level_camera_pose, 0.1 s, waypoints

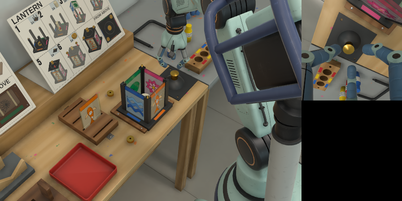R 85 955 1047, 0 100 1, -79 0 61, 42, tips 0 -29 146, 25 15 146, -25 15 146. Base. Camera 1099, 0 74 67, 100 0 0
R521739512500600501421500561042t500500500i500500500m500500500 B500500500

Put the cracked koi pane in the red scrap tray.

R515730498500600500421500561043i500501500
